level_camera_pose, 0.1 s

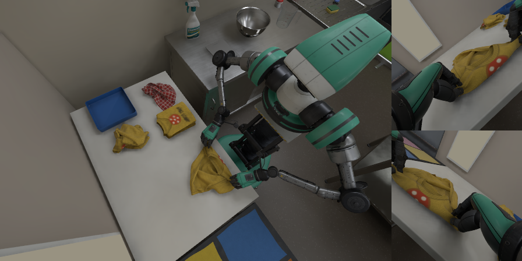R 129 1064 414, -13 92 -37, -61 -37 -70, 0, tips 17 35 124, 23 51 126, 3 49 126, -13 47 122, -28 49 109. L 258 1063 216, -39 92 2, 89 37 27, 1, tips 17 -34 125, 22 -51 126, 3 -49 126, -12 -47 122, -28 -49 110. Base. Camera 1916, 5 90 43, 100 -5 0
R532766353487592463439463430000t500500500i500500500m500500500r500500500l500500500 L564766304461592502589537527001t500500500i500500500m500500500r500500500l500500500 B500500500

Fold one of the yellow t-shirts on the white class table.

R532766353486592463439463430000t502533484i496479490m502490494r500501500 L564766304461592502589537527000t501475489i498513493m501504496r499496500l499496501
